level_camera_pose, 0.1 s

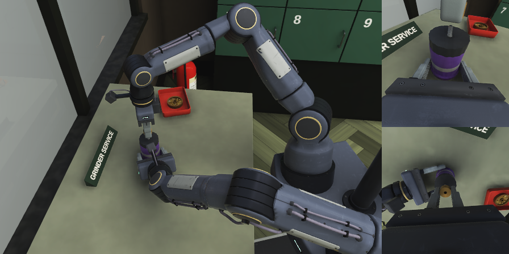R -143 721 701, 0 100 0, -21 0 98, 25. L -141 830 696, -28 42 86, 95 0 31, 68. Base. Camera 845, -1 71 70, 100 1 0
R464680425500600500479500598025 L465707424472542586595500531068 B500500500

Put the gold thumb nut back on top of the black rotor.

R464680425500600500479500598000 L465708424472542586595500531059
